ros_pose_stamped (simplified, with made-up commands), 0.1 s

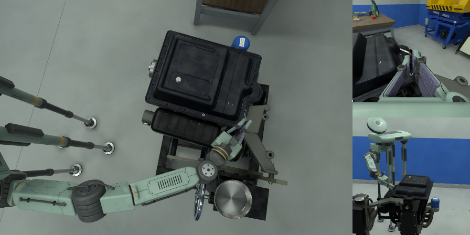R 514 830 1016, -22 93 -31, 97 23 0, 4. Camera 476 552 1885, -14 9 -99, 56 83 0
pose: {position: {x: 0.5145, y: 0.8302, z: 1.0159}, orientation: {x: -0.504, y: -0.634, z: -0.364, w: 0.460}}
gripper: {position: 0.0038}

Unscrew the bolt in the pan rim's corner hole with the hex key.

pose: {position: {x: 0.5136, y: 0.8307, z: 1.0229}, orientation: {x: -0.528, y: -0.614, z: -0.382, w: 0.446}}
gripper: {position: 0.0000}
